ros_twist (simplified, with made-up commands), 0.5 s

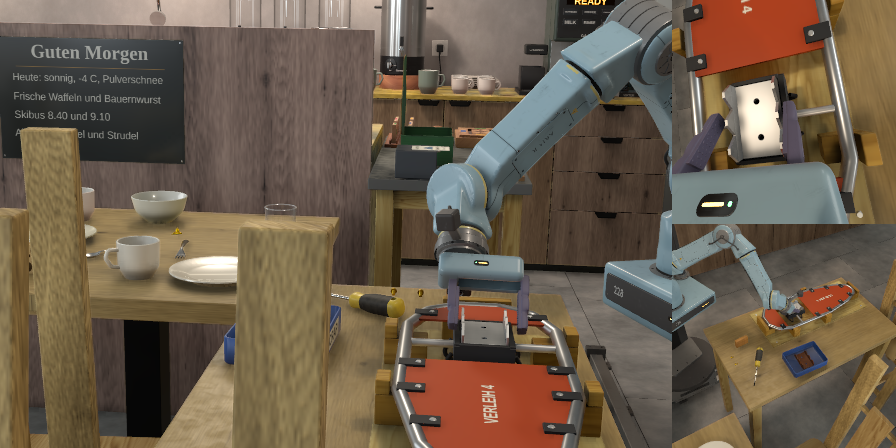R 637 337 76, 28 69 -67, 93 -37 2, 72. Base. Camera 1077 1417 445, -25 -95 -21, -97 25 2

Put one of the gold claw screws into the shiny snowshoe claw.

twist: {linear: {x: 0.003, y: -0.002, z: 0.064}, angular: {x: 0.00, y: 0.00, z: 0.00}}
gripper: {position: 0.072}
cmd_vel: {linear: {x: 0.000, y: 0.000}, angular: {z: 0.000}}
